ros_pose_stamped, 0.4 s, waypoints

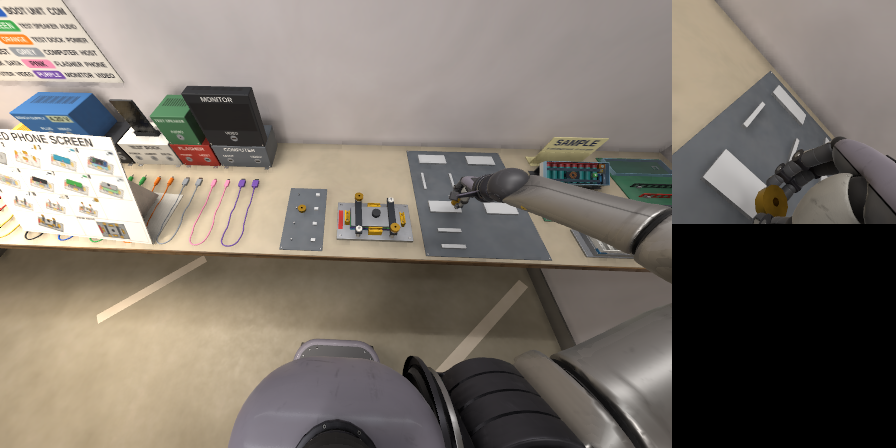R 536 -332 82, 0 0 -100, 99 -14 0, 20, tips 13 22 104, 20 55 106, 5 55 105, -8 36 47. Base. Head 2 58. Camera 120 0 599, 53 2 -85, 4 -100 0
pose: {position: {x: 0.5361, y: -0.3323, z: 0.0825}, orientation: {x: 0.754, y: 0.657, z: 0.000, w: 0.001}}
gripper: {position: 0.0198}
thumb: {thumb_x: 0.0128, thumb_y: 0.0225, thumb_z: 0.1042}
index: {index_x: 0.0199, index_y: 0.0550, index_z: 0.1057}
middle: {middle_x: 0.0049, middle_y: 0.0549, middle_z: 0.1052}
ring: {ring_x: -0.0082, ring_y: 0.0356, ring_z: 0.0472}
base: {forward: 0.0000, left: 0.0000, turn_left: 0.000}
head: {pan: 0.043, tilt: 1.010}

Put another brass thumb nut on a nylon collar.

pose: {position: {x: 0.5546, y: -0.2014, z: 0.0867}, orientation: {x: 0.674, y: 0.738, z: 0.000, w: 0.000}}
gripper: {position: 0.0049}
thumb: {thumb_x: 0.0138, thumb_y: 0.0377, thumb_z: 0.0996}
index: {index_x: 0.0185, index_y: 0.0462, index_z: 0.1033}
middle: {middle_x: 0.0048, middle_y: 0.0473, middle_z: 0.1020}
ring: {ring_x: -0.0082, ring_y: 0.0356, ring_z: 0.0471}
base: {forward: -0.0002, left: 0.0000, turn_left: 0.000}
